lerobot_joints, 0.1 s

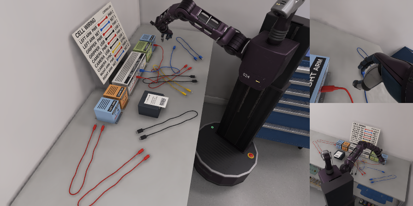R joints 143 54 107 74 -22 45 -62, 54 -694 92, 1 -18 -98, -100 -3 0, 33, tips 12 16 104, 20 62 105, 6 62 105, -8 33 56, -18 33 50. Torso joints 632. Base. Camera 993 237 831, -45 -51 -73, -74 67 0
{"j1.pos": 142.8, "j2.pos": 54.2, "j3.pos": 106.9, "j4.pos": 74.2, "j5.pos": -21.5, "j6.pos": 45.3, "j7.pos": -62.1, "grip.pos": 41, "thumb_x.pos": 12.3, "thumb_y.pos": 16.3, "thumb_z.pos": 104.4, "index_x.pos": 19.6, "index_y.pos": 61.6, "index_z.pos": 105.4, "middle_x.pos": 5.8, "middle_y.pos": 61.6, "middle_z.pos": 105.3, "ring_x.pos": -8.4, "ring_y.pos": 33.5, "ring_z.pos": 55.7, "little_x.pos": -17.6, "little_y.pos": 32.9, "little_z.pos": 50.2, "t1.pos": 632.0, "forward.pos": 0.0, "left.pos": 0.0, "turn_left.pos": 0.0}

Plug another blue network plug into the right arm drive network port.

{"j1.pos": 142.0, "j2.pos": 56.2, "j3.pos": 105.2, "j4.pos": 71.1, "j5.pos": -16.1, "j6.pos": 54.2, "j7.pos": -56.2, "grip.pos": 41, "thumb_x.pos": 12.4, "thumb_y.pos": 16.2, "thumb_z.pos": 104.4, "index_x.pos": 19.6, "index_y.pos": 62.4, "index_z.pos": 105.4, "middle_x.pos": 5.8, "middle_y.pos": 61.7, "middle_z.pos": 105.3, "ring_x.pos": -8.4, "ring_y.pos": 33.5, "ring_z.pos": 55.6, "little_x.pos": -17.3, "little_y.pos": 32.7, "little_z.pos": 50.3, "t1.pos": 632.0, "forward.pos": 0.0, "left.pos": 0.0, "turn_left.pos": 0.0}
